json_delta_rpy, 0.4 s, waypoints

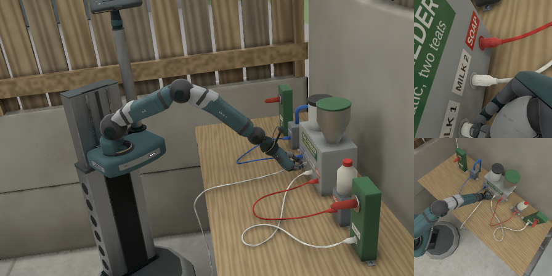R 613 545 882, 13 89 -44, 67 -40 -62, 0, tips 16 44 121, 16 58 125, 7 45 63. Base. Camera 1619 -731 1780, -71 56 -42, 65 75 -11

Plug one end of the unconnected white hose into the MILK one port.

{"arm": {"position": {"x": -3.1, "y": -0.6, "z": -8.6}, "rotation": {"roll": 0.0, "pitch": 0.1, "yaw": -0.2}, "thumb": {"thumb_x": 4.2, "thumb_y": 30.8, "thumb_z": -19.1}, "index": {"index_x": 8.6, "index_y": -37.3, "index_z": -23.6}, "middle": {"middle_x": -0.1, "middle_y": -0.9, "middle_z": -0.1}}, "base": {"forward": -0.3, "left": 0.0, "turn_left": -0.1}}
